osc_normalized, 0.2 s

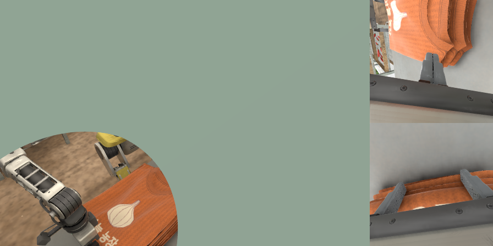R 458 -421 59, 0 0 -100, -99 -11 0, 104. L 518 -53 131, -12 -74 -67, 10 66 -74, 0. Base. Camera 977 -429 750, -64 53 -56, 67 74 -8

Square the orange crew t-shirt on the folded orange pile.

[-0.005, 0.003, 0.002, 0.000, 0.000, 0.000, -0.88, 0.000, 0.000, 0.000, 0.000, 0.000, 0.000, 0.91, 0.000, 0.000, 0.000]
